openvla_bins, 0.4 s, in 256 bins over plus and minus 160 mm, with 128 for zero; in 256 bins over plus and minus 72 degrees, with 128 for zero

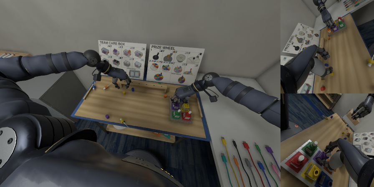R 251 61 616, 0 60 80, -100 1 -1, 29, tips 14 25 124, 24 69 125, 6 69 125, -10 40 66, -21 39 59. L -109 -43 575, 0 61 80, -98 17 -13, 34, tips 15 -22 124, 23 -71 125, 6 -71 125, -10 -40 66, -21 -40 59. Base. Head 23 53. Camera 625, 0 -61 -79

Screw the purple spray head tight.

128 128 128 128 92 82 62 129 130 129 128 126 129 128 125 129 128 128 128 128 128 128 128 128 128 128 128 128 91 128 128 128 128 128 128 128 128 128 128 128 128 128 128 128 128 128 128 128 128
